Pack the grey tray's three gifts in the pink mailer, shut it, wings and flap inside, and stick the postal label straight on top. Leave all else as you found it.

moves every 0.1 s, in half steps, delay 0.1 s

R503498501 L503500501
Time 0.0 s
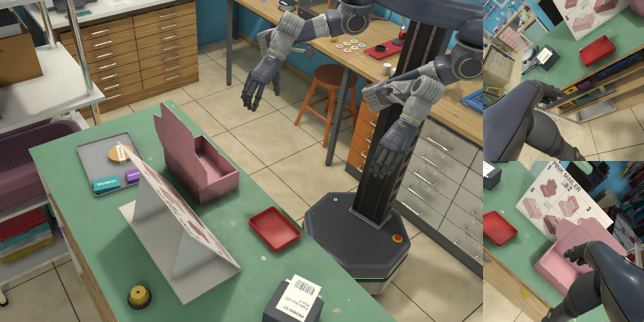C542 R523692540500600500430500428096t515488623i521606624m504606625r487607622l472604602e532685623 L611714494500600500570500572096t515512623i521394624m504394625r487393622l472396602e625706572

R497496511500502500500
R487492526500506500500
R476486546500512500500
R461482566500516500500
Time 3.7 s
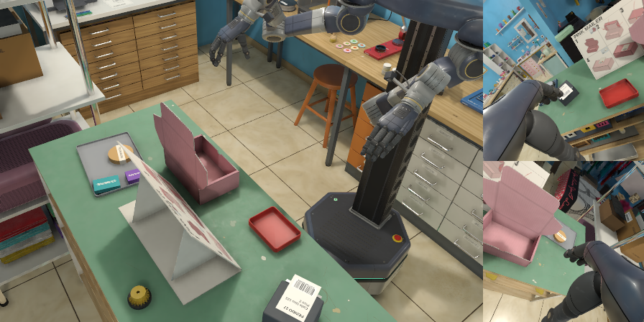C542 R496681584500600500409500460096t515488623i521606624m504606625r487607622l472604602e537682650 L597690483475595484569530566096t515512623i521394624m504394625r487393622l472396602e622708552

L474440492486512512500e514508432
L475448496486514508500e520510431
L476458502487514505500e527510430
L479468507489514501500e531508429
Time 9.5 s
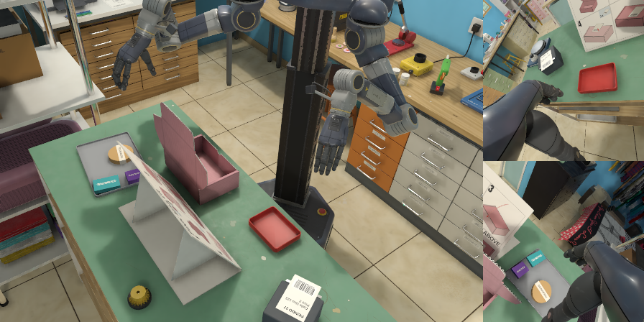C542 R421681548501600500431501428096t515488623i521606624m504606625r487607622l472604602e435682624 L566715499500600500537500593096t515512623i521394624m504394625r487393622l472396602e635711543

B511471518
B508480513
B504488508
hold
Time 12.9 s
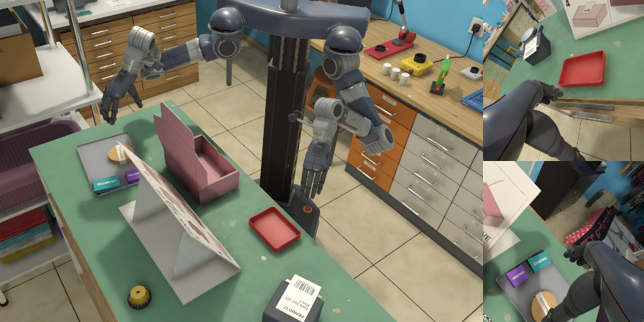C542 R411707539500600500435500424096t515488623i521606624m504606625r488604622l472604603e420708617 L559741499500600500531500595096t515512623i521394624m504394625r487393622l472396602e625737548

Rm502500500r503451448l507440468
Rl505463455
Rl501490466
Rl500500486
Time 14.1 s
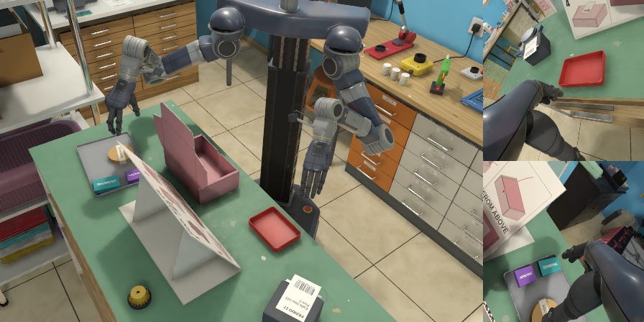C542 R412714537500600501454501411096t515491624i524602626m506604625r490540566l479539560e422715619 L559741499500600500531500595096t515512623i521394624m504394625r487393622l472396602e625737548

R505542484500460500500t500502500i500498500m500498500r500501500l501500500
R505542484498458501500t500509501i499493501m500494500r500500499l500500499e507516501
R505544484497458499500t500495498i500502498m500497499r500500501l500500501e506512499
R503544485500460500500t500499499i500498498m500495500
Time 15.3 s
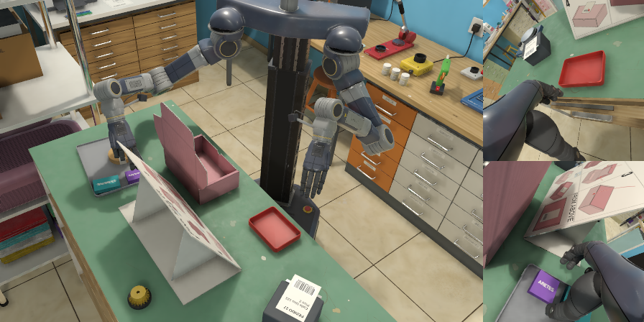C542 R413744524500600500546500411067t515505625i523588626m506586625r490541566l479539560e426721611 L559741499500600500531500595096t515512623i521394624m504394625r487393622l472396602e625737548

R503504501500494500500t500507500m500496500r500500499l500500499
Rt501517499i500493500m500490499r500500497l501500497
Rt500503500i500499500m500498500r500499500l501500500
Rt500495499m500504500r500500501l500500501
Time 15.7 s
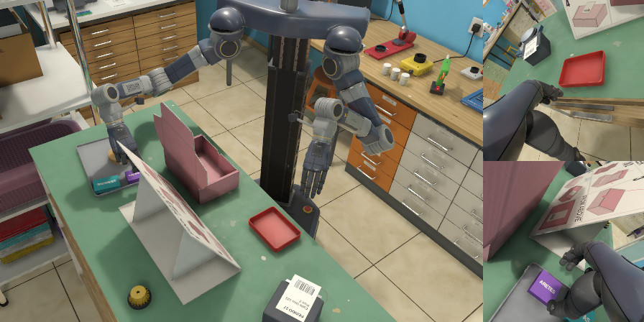C542 R414747524500600500553500415054t515514625i523584626m506582625r490541565l479539559e426721610 L559741499500600500531500595096t515512623i521394624m504394625r487393622l472396602e625737548

Rt499491500
hold
R500498500t500498500
hold
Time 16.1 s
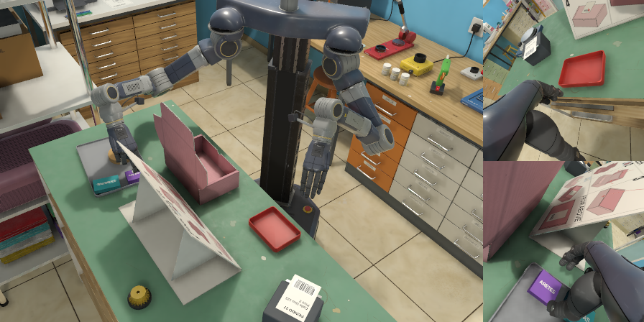C542 R414747524500600500553500415060t515510624i523585626m506585625r490540566l479539559e426721610 L559741499500600500531500595096t515512623i521394624m504394625r487393622l472396602e625737548

R501498502
hold
hold
R501518502500498500500
R503536501
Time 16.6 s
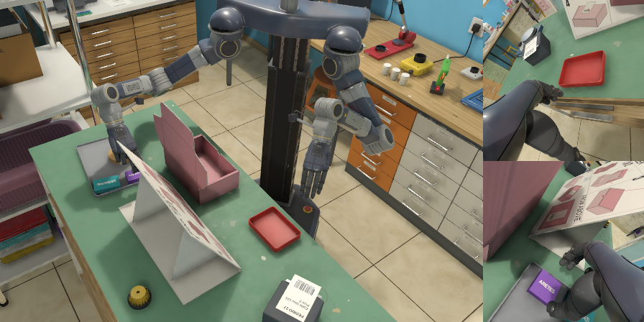C542 R413747524500600500553500415061t515509624i523585626m506585625r490540566l478539560e426721610 L559741499500600500531500595096t515512623i521394624m504394625r487393622l472396602e625737548

R503542501500498500500
R501540502e506510503
R499534503
R497528506
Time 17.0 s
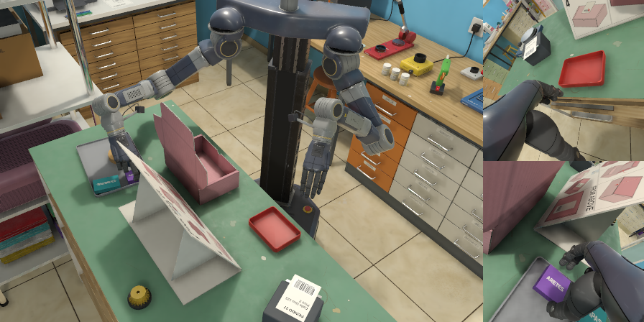C542 R413756524500600500554500416061t515509624i523585626m506585625r490540566l478539560e428724610 L559741499500600500531500595096t515512623i521394624m504394625r487393622l472396602e625737548

R494516513
R490504519
R490498522
R490500522
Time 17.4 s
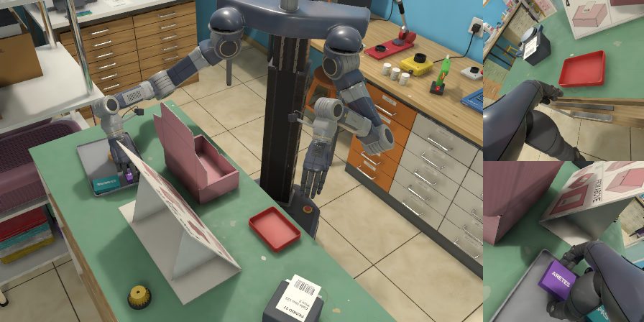C542 R412759526500600500554500416062t515509624i523585626m506585625r490540566l478539560e429726612 L559741499500600500531500595096t515512623i521394624m504394625r487393622l472396602e625737548

R493506516
R497512506
R501510502
hold
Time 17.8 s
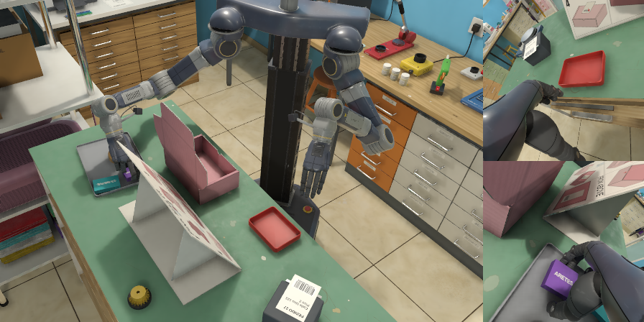C542 R410761529500600500554500416062t515509624i523585626m506585625r490540566l478539560e429727614 L559741499500600500531500595096t515512623i521394624m504394625r487393622l472396602e625737548

hold
Rt500505500i501497499m500496500
Rt500506500i501496499m500495500
R501498502i500495500m500495500
Rt500504500i500495500m500495500
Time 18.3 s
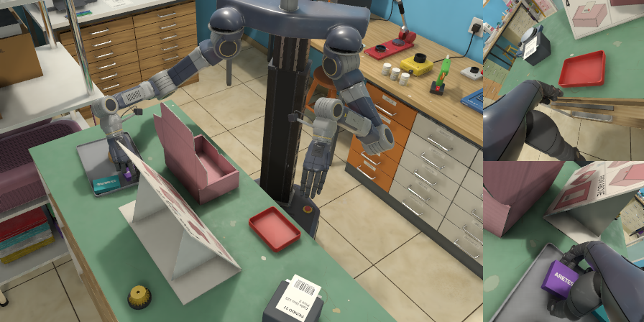C542 R410761529500600500554500416055t515512624i524582625m506583625r490540566l478539560e430727614 L559741499500600500531500595096t515512623i521394624m504394625r487393622l472396602e625737548

Rt500504500i500495500m500495500
Rt500504500i500495500m500495500
Rt500499500i500500501m501500500
Rt500506500i500498500m500498500r500500499
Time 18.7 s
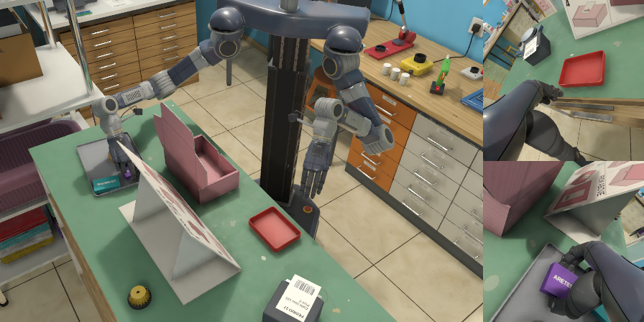C542 R410761529500600500554500416047t515515624i524577625m506577625r490540566l478539560e430727614 L559741499500600500531500595096t515512623i521394624m504394625r487393622l472396602e625737548

Rt501512498i499495499m500496499r500500497l501500497
Rt501517497i499493498m500493498
Ri499493499r500500497
Rt501516498i499491499m500491498r500500497l501500497
hold
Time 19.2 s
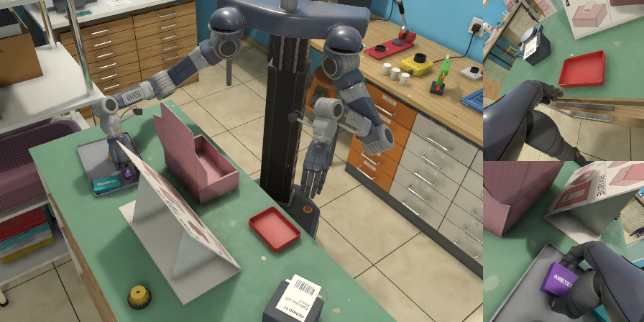C542 R410761529500600500554500416045t515517624i524577625m506577625r490540563l479539557e430727614 L559741499500600500531500595096t515512623i521394624m504394625r487393622l472396602e625737548

Rr500500497
Rr500500497l500500498
R501496502
R501476502
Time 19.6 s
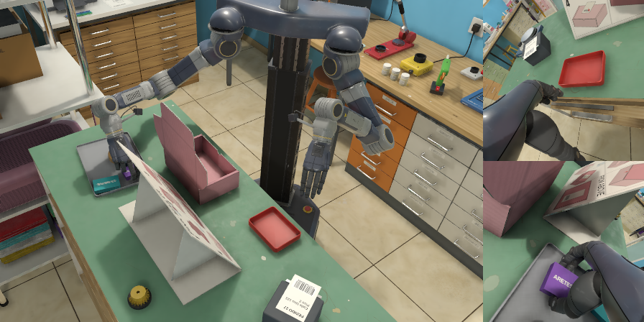C542 R410761529500600500554500416045t515517625i523576625m506577625r491540559l479539554e430727614 L559741499500600500531500595096t515512623i521394624m504394625r487393622l472396602e625737548

R502454503i500492499r499501498l500501499
R500442521
R500442544e486486528
R496454578r500501499l500501499e494498554
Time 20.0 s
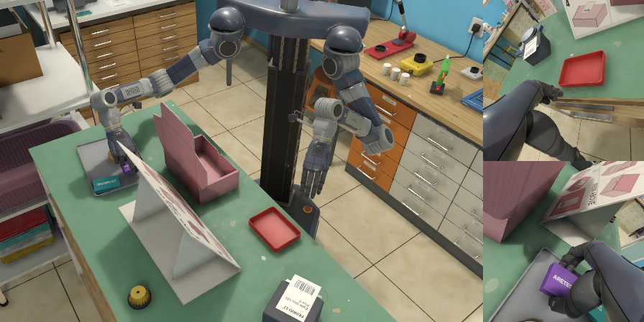C542 R410753530500600500554500416045t515517625i524576625m506576625r490541557l479540552e428725614 L559741499500600500531500595096t515512623i521394624m504394625r487393622l472396602e625737548

R494468607500498500500e507512569
R497472621e516516576
R505474622m499493499r500502499l500501499e522518575
R528474618e532522572
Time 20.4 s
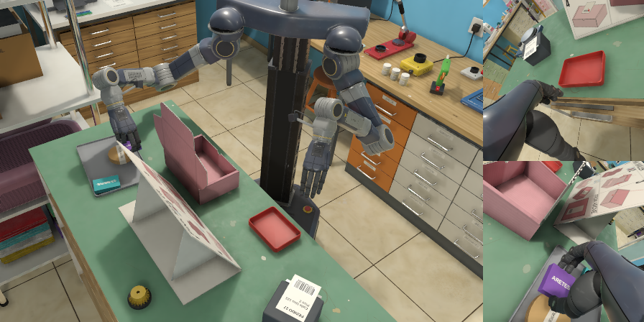C542 R409745551499600500554500416045t515517625i524576625m506576625r490542556l478541551e429726629 L558741499500600500531500595096t515512623i521394624m504394625r487393622l472396602e625737548

R552474608502498499500e539528565
R580476588e548534551
R603478563e550538536
R615482529e543536515
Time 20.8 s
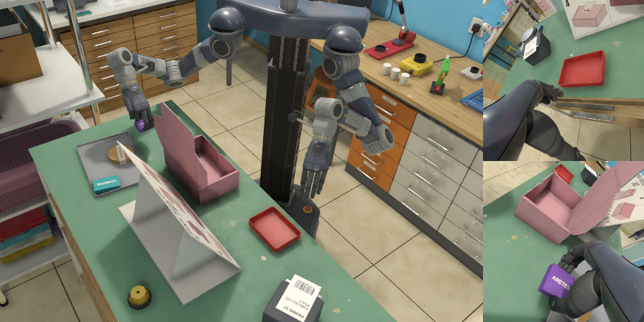C542 R417740572499600500555500416045t515517625i524576625m506577625r490543556l478542551e438733643 L558741499500600500531500595096t515512623i521394624m504394625r487393622l472396602e625737548

R619486495501498497500e529530495
R610492456e508516473
R597496424e477490467
R582500405e456476451
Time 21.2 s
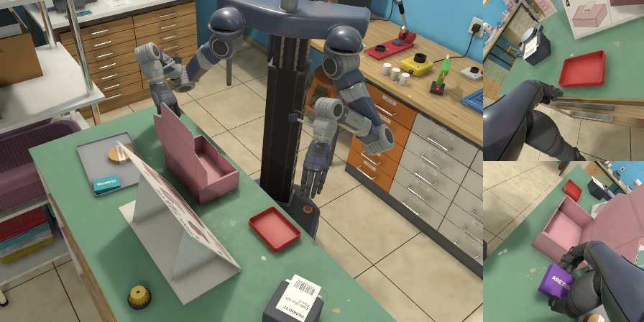C542 R443737573499600500555500417045t515517625i524576625m506577625r490543556l478542550e445739643 L559741499500600500531500595096t515512623i521394624m504394625r487393622l472396602e625737548

R568502397499498498500e455478429
R561502396e463480415
R556504404
R540510429
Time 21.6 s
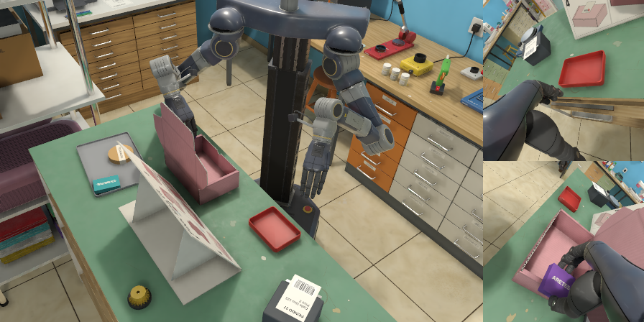C542 R457737554500600501556501417045t515517625i524576625m506577625r490543556l478542550e435734630 L559741499500600500531500595096t515512623i521394624m504394625r487393622l472396602e625737548

R525516458
R511512482
hold
hold
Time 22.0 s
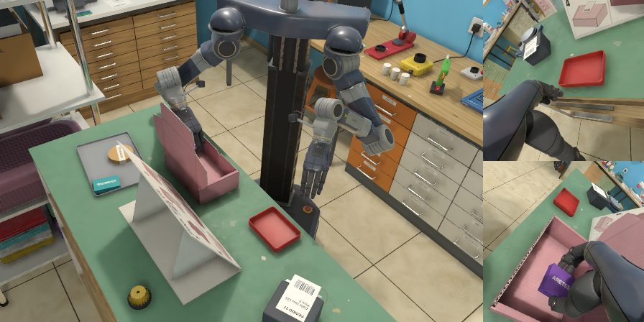C542 R465740540500600500556500417045t515517625i524576625m506577625r490543556l478542550e434733621 L559741499500600500531500595096t515512623i521394624m504394625r487393622l472396602e625737548

hold
R500520500500498500500
R499542498
R498560501500498500500
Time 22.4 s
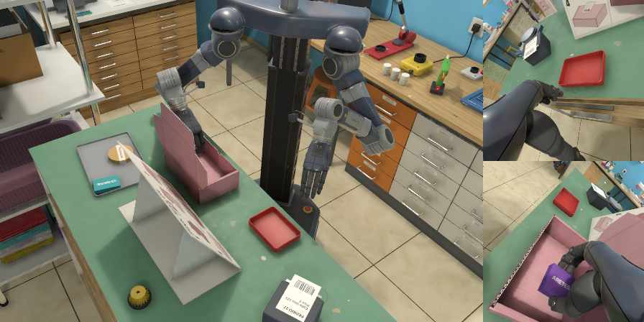C542 R464741540500600500557500418045t515517625i524576625m506577625r490543556l478542550e435734621 L559741499500600500531500595096t515512623i521394624m504394625r487393622l472396602e625737548

R499566503
R501560502e529524523
R501548502
R501536502
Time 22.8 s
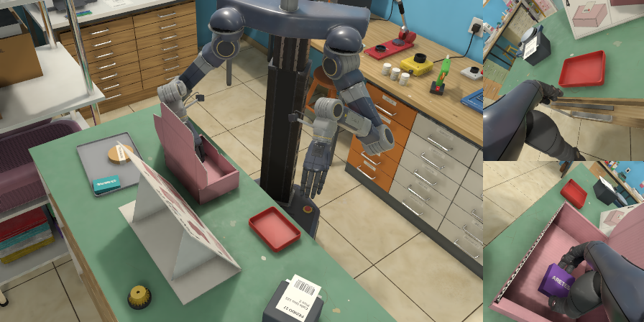C542 R464754540501600500557500418045t515517625i524576625m506577625r490543556l478542550e442741626 L559741499500600500531500595096t515512623i521394624m504394625r487393622l472396602e625737548

R501526502t500512498i499494499m500494498
R500514500t500504500i500498500m500498500
Rt500499500i500501500m500501500
Rt500498500i500503500m500503501
